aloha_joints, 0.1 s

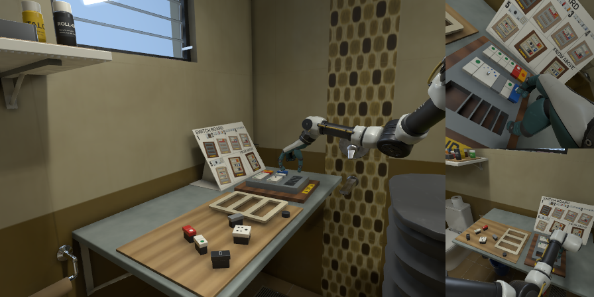R joints 24 50 71 54 -63 -14, 507 -584 78, 1 1 -100, 100 -4 1, 59, tips 15 10 125, 23 84 125, 7 84 125, -10 41 64, -22 39 58. Torso joints 365. Base. Camera 195 555 393, 49 -85 -18, -87 -50 -4
[0.427, 0.870, 1.235, 0.945, -1.107, -0.239, 0.61, 0.015, 0.010, 0.125, 0.023, 0.084, 0.125, 0.007, 0.084, 0.125, -0.010, 0.041, 0.064, -0.022, 0.039, 0.058, 0.365, 0.000, 0.000, 0.000]

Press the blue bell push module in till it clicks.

[0.435, 0.845, 1.192, 0.934, -1.090, -0.271, 0.60, 0.015, 0.010, 0.125, 0.024, 0.083, 0.125, 0.007, 0.085, 0.125, -0.010, 0.041, 0.066, -0.021, 0.039, 0.059, 0.365, 0.000, 0.000, 0.000]
